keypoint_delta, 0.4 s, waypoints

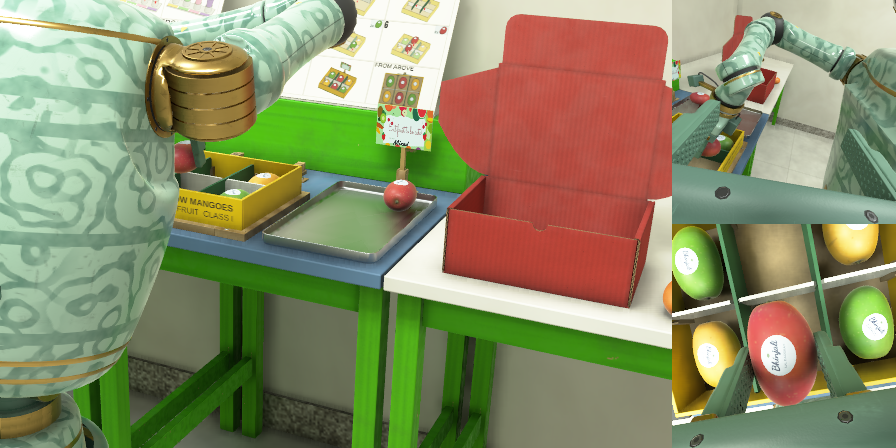R -244 448 1570, 13 94 31, 92 0 -39, 53. L -493 217 1484, 96 7 -27, -27 0 -96, 110. Base. Camera 1334, 1 34 94, 100 -4 0

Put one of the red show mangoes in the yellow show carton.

R500540500504500498496500502 L500501500 B500500500
